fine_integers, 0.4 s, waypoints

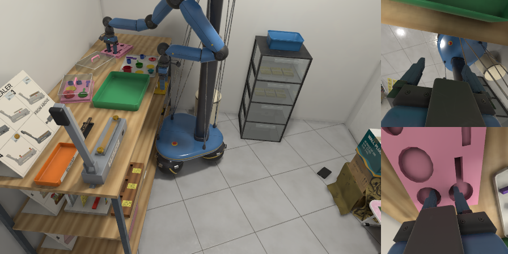R 629 -225 19, 0 0 -100, -97 25 0, 44. L 149 216 51, 0 0 -100, 0 -100 0, 94. Base. Camera -105 1597 890, 4 -76 -65, -99 -10 6
62944,-22523,1886,19192,-24859,-14,4405,14948,21554,5127,-31415,1,6,9400,0,0,0

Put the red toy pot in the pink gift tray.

62838,-22394,3549,19305,-24781,-26,4426,14946,21568,5138,-31416,1,2,9400,-13,11,1
